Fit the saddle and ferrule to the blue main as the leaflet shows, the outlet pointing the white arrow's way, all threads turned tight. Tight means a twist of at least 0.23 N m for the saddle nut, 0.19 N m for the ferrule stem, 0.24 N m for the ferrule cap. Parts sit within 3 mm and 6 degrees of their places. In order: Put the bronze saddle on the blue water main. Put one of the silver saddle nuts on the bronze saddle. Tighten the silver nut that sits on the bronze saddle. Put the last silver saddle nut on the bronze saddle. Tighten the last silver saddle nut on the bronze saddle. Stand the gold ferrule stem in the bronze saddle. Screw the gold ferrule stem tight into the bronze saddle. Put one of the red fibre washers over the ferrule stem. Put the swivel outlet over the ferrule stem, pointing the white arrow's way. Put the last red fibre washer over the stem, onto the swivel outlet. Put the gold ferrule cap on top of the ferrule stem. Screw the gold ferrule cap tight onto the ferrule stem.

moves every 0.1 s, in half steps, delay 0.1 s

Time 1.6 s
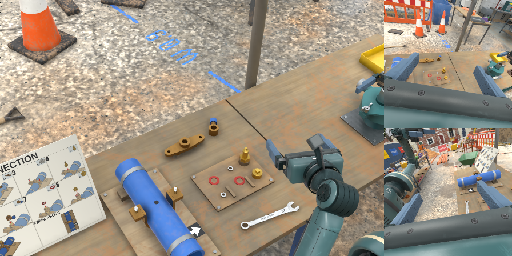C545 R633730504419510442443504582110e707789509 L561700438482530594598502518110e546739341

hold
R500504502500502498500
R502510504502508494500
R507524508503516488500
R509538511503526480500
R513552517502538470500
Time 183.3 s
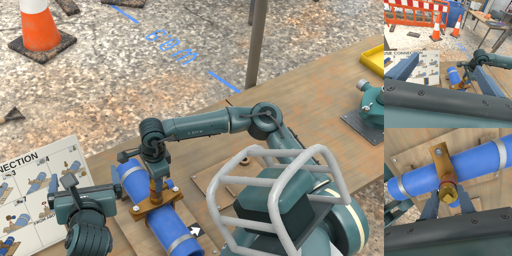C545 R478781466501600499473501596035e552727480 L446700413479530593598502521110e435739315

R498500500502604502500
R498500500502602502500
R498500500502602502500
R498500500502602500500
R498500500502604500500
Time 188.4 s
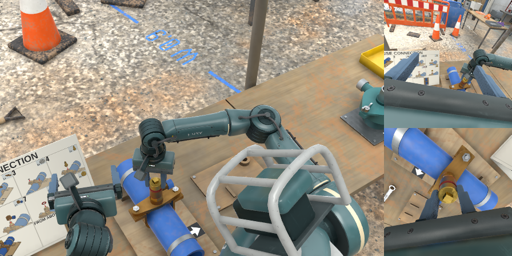C545 R478782466501600499405501531036e551730481 L446700413479530593598502521110e435739315

R498500500502604502500
R498500500502604502500
R498500500502604504500e508478495
R498500500502602504500
R498500500502604502500
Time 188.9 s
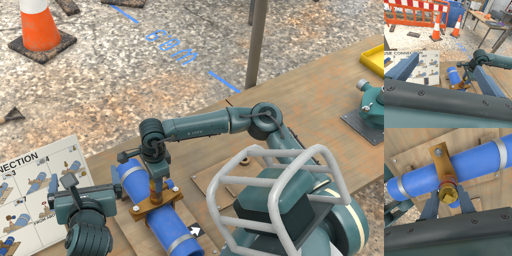C545 R478782466501600499473501596036e552726480 L446700413479530593598502521110e435739315

R498500500502604502500
R498500500502602502500
R498498500502602502500
R498498500504602500500
R498498500504604500500e499474484
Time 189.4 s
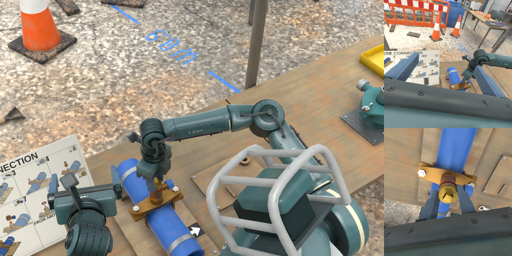C545 R478782466501600499565500576036e552722478 L446700413479530593598502521110e435739315

R498498500502604502500
R498498500502604500500
R498498500502604500500
R498498500502602502500
R498498500502604500500
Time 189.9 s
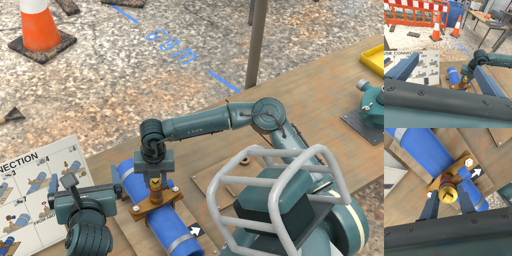C545 R478782466501600500599499488036e552717474 L446700413479530593598502521110e435739315

R498498500502598500500e497476480
R498498500502558502500
R498498500500520500500
hold
hold
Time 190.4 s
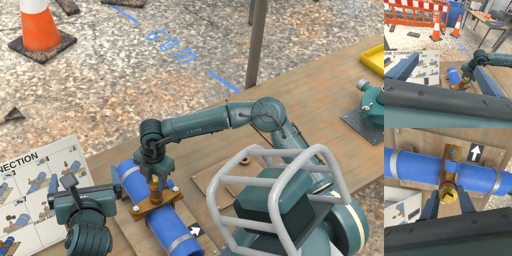C545 R478782466501600500583499444036e551714472 L446700413479530593598502521110e435739315

R498498500500456500511
R498498500500412500500
R500498500500396500500
R500500500500396500500
R502502500500398498500
